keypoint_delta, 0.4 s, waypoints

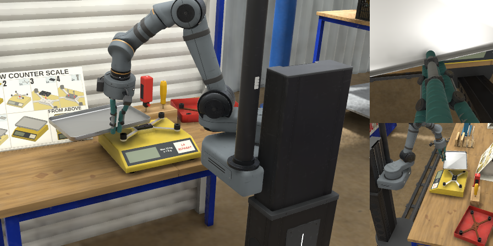R -216 607 1440, -12 98 16, 39 -10 92, 12. Base. Camera 768, 1 37 93, 100 -3 0

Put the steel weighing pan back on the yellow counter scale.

R595500573505499517500501495 B500500500
